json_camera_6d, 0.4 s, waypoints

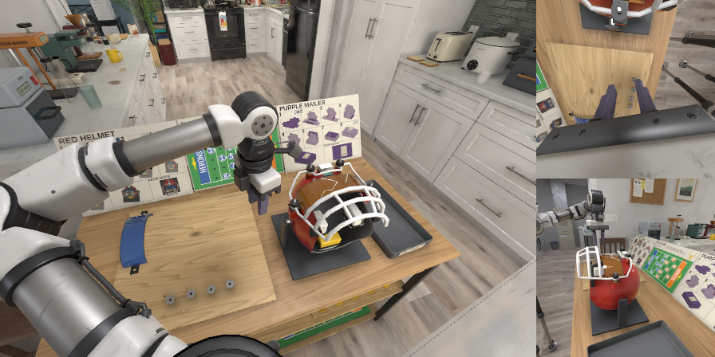R -25 59 530, 0 73 68, 55 57 -61, 33. Base. Head -25 43. Camera 701, 0 -73 -68
{"arm": {"position": [-0.025, 0.059, 0.530], "rotation": [0.833, -0.373, 0.408, 0.553, 0.569, -0.609], "gripper": 0.033}, "base": [0.000, 0.000, 0.000], "head": [-0.443, 0.751]}

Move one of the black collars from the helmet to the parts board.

{"arm": {"position": [0.067, 0.035, 0.564], "rotation": [0.959, -0.192, 0.208, 0.283, 0.657, -0.698], "gripper": 0.033}, "base": [0.000, 0.000, 0.000], "head": [-0.446, 0.750]}
